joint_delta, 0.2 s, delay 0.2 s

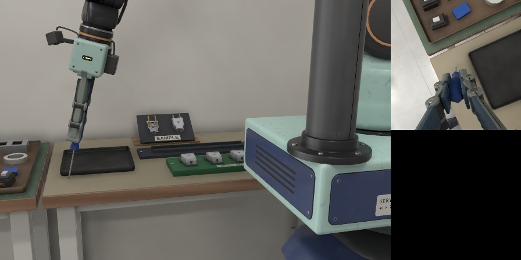R joints -69 37 -31 105 44 39 -69, 387 412 962, 5 24 -97, 98 -18 0, 16. Torso joints 409. Base. Camera -486 393 1179, 94 -24 -25, -25 -97 1

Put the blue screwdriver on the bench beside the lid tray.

R506508506498505494496484
